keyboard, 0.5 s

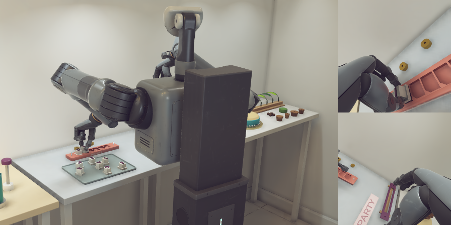R -7 441 1843, 0 100 0, -57 0 82, 96, tips 17 -13 122, 29 106 124, 6 107 125, -18 107 121. L -347 718 1791, -15 97 -20, 82 1 -57, 9, tips 16 -28 124, 25 -62 125, 6 -45 66, -13 -42 58. Base. Camera 763, 1 29 96, 100 -4 0

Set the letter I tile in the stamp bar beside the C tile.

L> d5 f8 j7 x9 index 0 -1 0 ring 0 0 1
